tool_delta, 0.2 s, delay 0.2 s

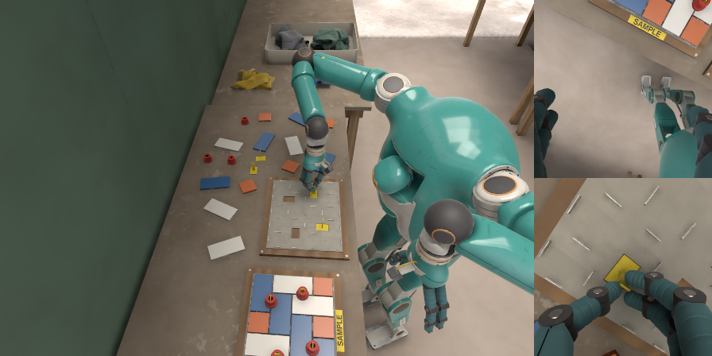R 115 939 860, -2 99 -10, -81 -7 -59, 2, tips 0 -10 145, 12 10 146, -12 8 146. L 265 710 347, 0 100 0, -29 0 96, 126, tips 0 75 145, 12 -74 147, -12 -74 147. Base. Camera 995, -4 72 69, 100 5 0

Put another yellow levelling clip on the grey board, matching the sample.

R479504471499499513518t500490500i500508500m500510500 L500500500 B500500500
